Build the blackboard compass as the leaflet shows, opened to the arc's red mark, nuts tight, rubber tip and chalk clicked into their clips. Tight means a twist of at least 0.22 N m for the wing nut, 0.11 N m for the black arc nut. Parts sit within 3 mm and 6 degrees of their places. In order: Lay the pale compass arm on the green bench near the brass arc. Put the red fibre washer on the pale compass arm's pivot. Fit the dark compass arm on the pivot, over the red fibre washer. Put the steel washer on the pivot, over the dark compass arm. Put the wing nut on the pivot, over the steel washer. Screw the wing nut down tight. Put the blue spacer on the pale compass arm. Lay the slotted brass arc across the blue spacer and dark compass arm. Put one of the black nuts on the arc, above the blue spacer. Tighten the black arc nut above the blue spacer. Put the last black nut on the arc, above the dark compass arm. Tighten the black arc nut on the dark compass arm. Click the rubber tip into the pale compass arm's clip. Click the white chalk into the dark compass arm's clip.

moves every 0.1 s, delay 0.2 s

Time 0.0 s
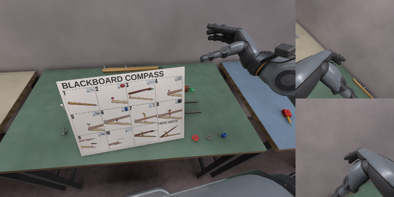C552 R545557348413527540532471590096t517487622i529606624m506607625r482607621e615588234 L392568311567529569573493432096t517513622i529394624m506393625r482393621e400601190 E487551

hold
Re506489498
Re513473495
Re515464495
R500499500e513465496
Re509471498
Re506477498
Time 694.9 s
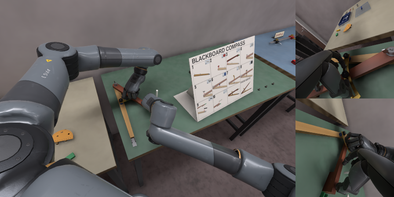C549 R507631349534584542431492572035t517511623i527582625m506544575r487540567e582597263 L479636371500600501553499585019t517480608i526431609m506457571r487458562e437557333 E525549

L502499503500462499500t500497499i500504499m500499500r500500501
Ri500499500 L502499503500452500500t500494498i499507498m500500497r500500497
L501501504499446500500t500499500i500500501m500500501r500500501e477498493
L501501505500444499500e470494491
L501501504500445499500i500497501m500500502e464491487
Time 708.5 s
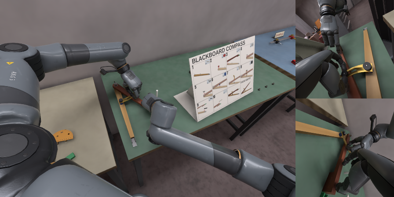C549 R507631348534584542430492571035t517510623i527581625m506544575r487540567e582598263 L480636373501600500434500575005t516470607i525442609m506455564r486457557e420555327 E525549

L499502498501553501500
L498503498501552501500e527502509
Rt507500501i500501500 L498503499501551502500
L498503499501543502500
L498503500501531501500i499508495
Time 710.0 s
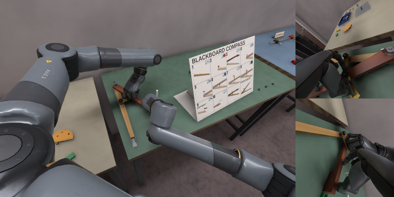C549 R507631349534584542431492572035t517511624i527582625m506544575r487540567e582597263 L479636371500600501553499585018t517479607i526433608m506456568r487459560e437558333 E525549

L500501502500491500500t501500500i500499500m500500505r500500504
Rt507499500 L501499502500477500500t501495499i500505499m500500501r500500501e496498499
L502499503500463499500t500491499i499509498m500500497r500500498
L502499504499453499500t500491498i499509497r500500497
L502500504499447500500t499500501i500497502m500500502r500500502e478497493
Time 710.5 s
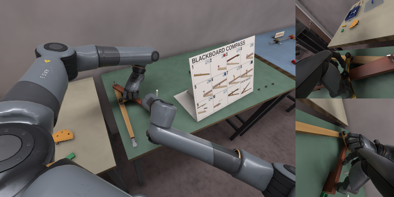C549 R507631348534584542431492572035t517511623i527582625m506544575r487540567e582597263 L479635372500600501524499597015t518477607i526434607m506456573r487460565e435557333 E525549

L501501504499445500500t500502501e472492491
L501501504500444499500
L500501504500444499500
L499501504500445499500
Re500503498 L500501504500445499500e463481477
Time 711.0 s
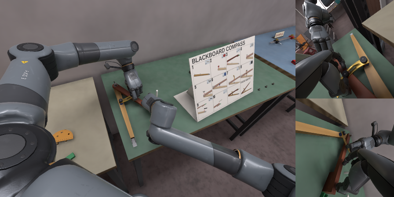C549 R507632348534584542430492571035t517511623i527582625m506544575r487540567e582598263 L480636373499600501430499571015t517476607i526431609m506456575r487460567e420554327 E525549

L499501504500446499500e468477477
L498501504500448500500e474476478
L498501502500454499500e481476481
Rt508500501 L500501501501465499500
L500501501501473499500
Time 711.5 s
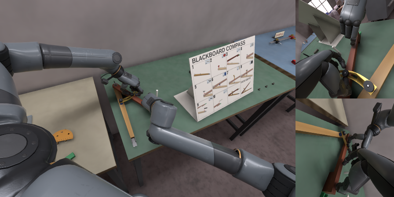C549 R507631349534584542430492571035t517511623i527582625m506544575r487540567e582597263 L478635375498600499401498483016t517476607i526431609m506456575r487460567e404543316 E525549

L500501502500476499500
Ri500499500 L500502502500477499500
L500501501500476500500e490509491
L500501500500474500500e488517490
L499501501500472499500
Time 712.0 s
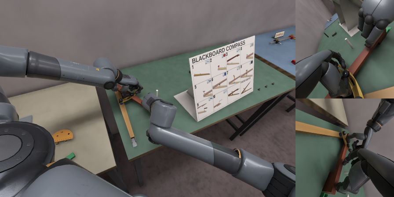C549 R507631348534584542431493572035t517511624i527582625m506544575r487540567e582597263 L478635374499600499420499440016t517476607i526431609m506456575r487460567e400541311 E525549

L499501502501472499500e493518494
Rt508499500 L500501502501470500500e494521496
L498501502500468500500
L499500502500477499500
L500501502500490500500
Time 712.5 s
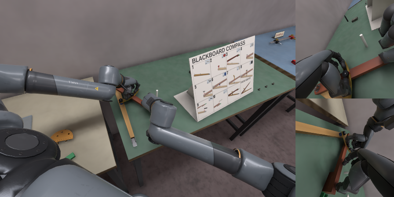C549 R507631349534584542431492572035t517511624i527582625m506544575r487540567e582597263 L477635374500600499463499407016t517476607i526431609m506456575r487460567e397551309 E525549

hold
L501501502500500500500
hold
Rt508500500
L500503501
L500504501i500501500
L501504501t500496501i500505500
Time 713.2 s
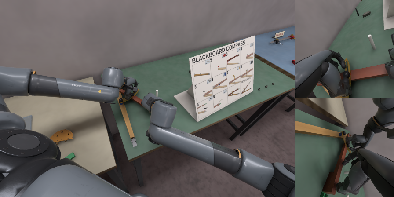C549 R507631349534584542430492571035t517511623i527582625m506544575r487540567e582597263 L477635374500600500471500404016t517476607i526431609m506456575r487460567e397552309 E525549

hold
Lt500496500i500505500
Lt500502500i500505500
Rt508501501 Li499505500
L500501502i499505500
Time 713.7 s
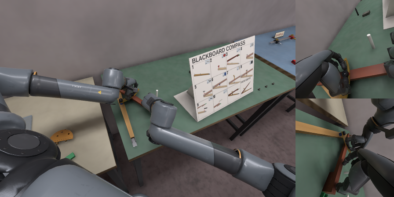C549 R507631349534584542430492571035t517511623i527582625m506544575r487540567e582597263 L477636374500600500471500404010t517473608i525436609m506456575r487460567e397552309 E525549

Li499505500
Lt500497499i500503498
Lt501490497i499508495m500500498r500500498
Ri500499501 Lt502484494i499513491m500500497r500500497
Lt503482492i499516489m500500497
Lt502488495i499513492m500500497r500500497
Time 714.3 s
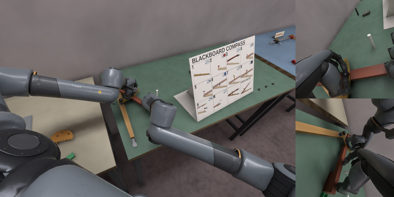C549 R507631348534584542431493572035t517511623i527582625m506544575r487540567e582597263 L477636374500600500471500404007t517472607i525442609m506456574r487460566e397552309 E525549

Lt502493497i499509495m500500497r500500497
Lt502495497i499508495m500500497r500500497
L500501502500506500500m500500497r500500497
Ri500500499 L501501502500515500500m500500497
L502501502499526501500m500500497r500499497
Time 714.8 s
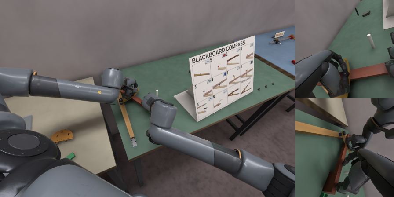C549 R507631349534584542430492571035t517511624i527582626m506544575r487540567e582597263 L477636374500600500471500404006t516471607i525442609m506456569r487460561e397552309 E525549

L503502501499534501500e502486501
L503502501499537500500t502494497i499510494m500500497r500499498e507479506
L502502501500532500500t502492496i499512493m500499498r500499499e509478508
L502501501500526500500t503490495i499514492r500499499
L501501501500524500500t503487494i499515491m500499499r500499499
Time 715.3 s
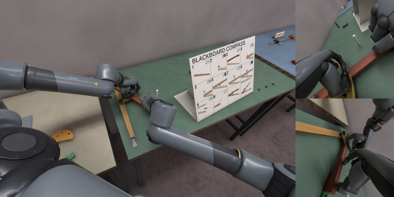C549 R507631348534584542431493572035t517511624i527582625m506544575r487540567e582597263 L478636374500600499425499434006t517471607i525441609m506456564r487458557e399543310 E525549

Ri500499501 L501502501500524501500t504485493i499517489
L501502501500526501500i499518488e511501511
L502502500499529501500
L502501500499531500500t504484492
L502501499499535500500
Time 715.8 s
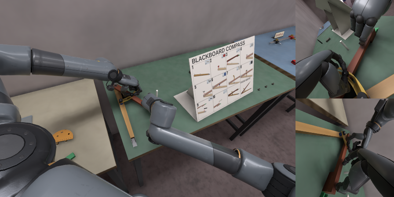C549 R507631349534584542431492571035t517511624i527582625m506544575r487540567e582597263 L478636375499600501403500474006t517471607i525441609m506455563r486457556e404542316 E525549

L502501499500544500500
L502501499500550500500e529518523
L502501499500552500500
L501501499500552501500
L500501498500552501500
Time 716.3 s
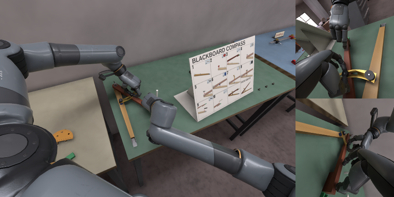C549 R507631348534584542430492571035t517511624i527582625m506544575r487540567e583597263 L480636374500600501409500541006t516471607i525441609m506455563r486457556e413550323 E525549

L500501498500553501500e538509516
Ri500500499 L499502499500553501500
L499502499501552501500
Rt507500500 L498502499501551501500e521499506
L498502500501545501500
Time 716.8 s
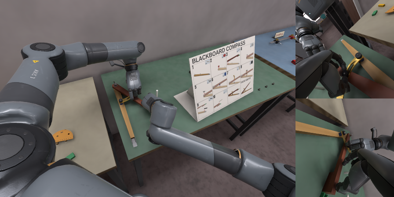C549 R507631348534584542431492572035t517511624i527582625m506544575r487540567e582597263 L479636372501600500493500600006t516471607i525441609m506455563r486457556e434557332 E525549

L498502501501533501500
Ri500499501 L499501501501521501500t502491496i499511494
Ri500499501 Lt500499500i500501500
Lt500501500i500499500
Lt500502500i500498500
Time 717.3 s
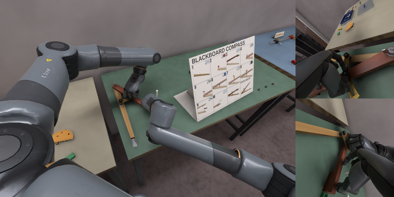C549 R507632349534584542431493572035t517511623i527582625m506544575r487540567e582597263 L479636371500600500552500585006t517471607i525441609m506455563r486457556e438556333 E525549

L499502502500500500500t500503499i500498499
Rt508501500 Lt500503500i500498500
Rt508501501 Lt501507500i501492500m500501504r500501503
Lt501504500m500500506r500502506
Lt501501500m500500506r500502508
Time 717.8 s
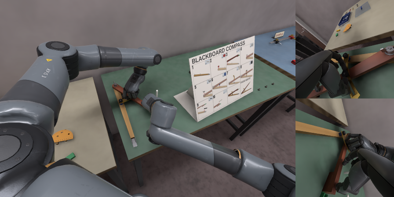C549 R507632349534584542430492571035t517511623i527582625m506544575r487540567e582597263 L479636371500600500553500585014t516476608i525437609m506455564r486458557e438556333 E525549

Lt500498500i500497500m500500506r500501506
L501501501500494500500t500498500m500501505r500500504
L501499502500481500500m500501504
L501499503500466500500
L502500503499454500500i500501500r500500501e487498496
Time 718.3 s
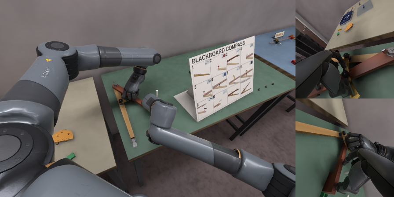C549 R507632349534584542431492572035t517511624i527582625m506544575r487540567e582597263 L479636371500600501546499589017t517477607i526430609m506456573r487459565e437557333 E525549

L502500504499447499500m500500501
L502500504500445499500
L501501504500445500500e466492488
L500501504499445500500e463487484
L500500504500445499500e460485480
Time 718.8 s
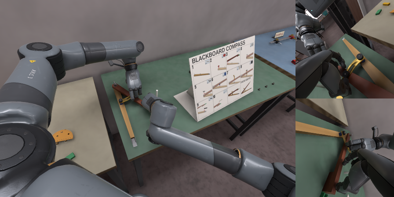C549 R507631348534584542431493572035t517511624i527582625m506544575r487540567e582597263 L480635372499600501450499587016t517476607i526431609m506456575r487459567e425555329 E525549

Rt507500500 L500501504500445499500e461483476
L499501504500446499500e466480476
L498502503500448499500e471478476
L498502502500453500500e480478481
L499501502501464499500
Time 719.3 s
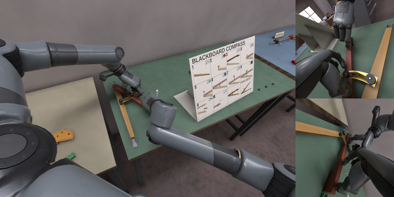C549 R507631349534584542431492572035t517511623i527582625m506544575r487540567e582597263 L479635374499600500400499503016t517476607i526431609m506456575r487459567e407545318 E525549

L500501502501473499500
L500501501500477500500
L500501501500478500500
L500501501500477499500
L500502500500475499500e488514490
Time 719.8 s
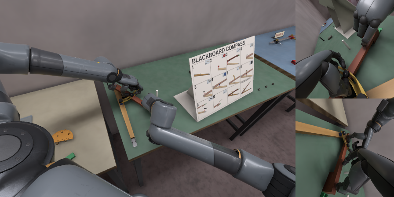C549 R507632349534584542431492572035t517511623i527582625m506544575r487540567e582597263 L478635375499600500413499451016t517476607i526431609m506456575r487459567e402539313 E525549

L499501501500473500500
L498501502501472500500e492517493
L500500503501472499500e494519495
L500501502500469499500
Ri500499500 L499501502500471500500
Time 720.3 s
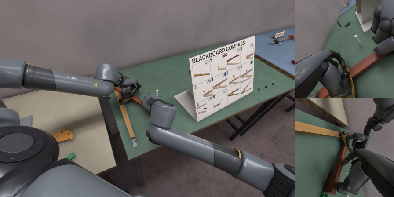C549 R507631349534584542431492572035t517511623i527582625m506544575r487540567e582597263 L478635374500600500446499416016t517476607i526431609m506456575r487459567e397547309 E525549

L500501502501483500500
hold
hold
L500502501499500500500
L500503501
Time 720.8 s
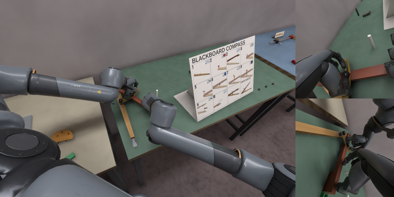C549 R507631349534584542431492572035t517511623i527582625m506544575r487540567e582597263 L477635374500600500471500404016t517476607i526431609m506456575r487459567e397550309 E525549

hold
L500503501t500498500i500503500
Lt500495500i499505500
hold
Li499505500
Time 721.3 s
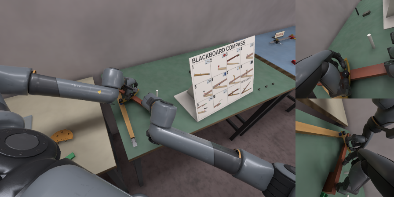C549 R507631349534584542431492572035t517511623i527582625m506544575r487540567e582597263 L477636374500600500471500404013t517475608i526434609m506456575r487459567e397551309 E525549

Rt508501501 Lt500503500i499505500
Li499505500
Li499505500
Lt500501500i500501500
Lt501494498i500504497m500500499r500500499
Lt501487496i499511493m500500497r500500497
